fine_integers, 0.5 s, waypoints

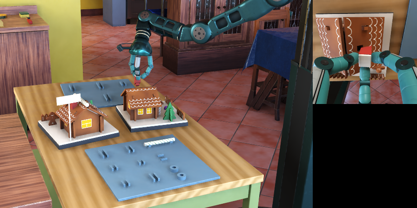R 542 -283 182, 6 6 -100, -43 -90 -8, 18, tips 0 -18 152, 17 10 152, -12 7 150. Base. Camera 920 1560 783, -22 -91 -36, -97 23 2
54249,-28348,18206,-29915,6725,-644,1790,0,-1818,15220,1696,979,15231,-1212,700,15047,0,0,0

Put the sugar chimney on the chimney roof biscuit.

53792,-27354,16834,-30291,7530,-2109,234,0,-1478,15073,1124,595,14953,-1177,711,15034,-2,0,-1
